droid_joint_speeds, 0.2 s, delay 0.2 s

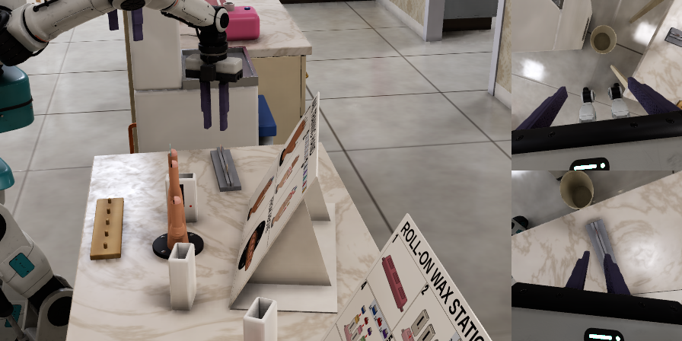R joints -51 133 31 92 -62 64 -9, 485 -363 110, -1 -1 -100, 56 -83 0, 30. L joints 116 10 -94 81 115 -94 72, 441 -4 276, 0 0 -100, 0 -100 0, 128. Torso joints 346. Base. Camera -471 -1866 802, 53 74 -42, 81 -59 -1

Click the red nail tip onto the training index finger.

[-0.26, 0.08, 0.12, -0.13, -0.06, -0.13, -0.78, 0.76, 0.00, 0.00, 0.00, 0.00, 0.00, 0.00, 0.00, 0.00, 0.000, 0.000, 0.000, 0.00]
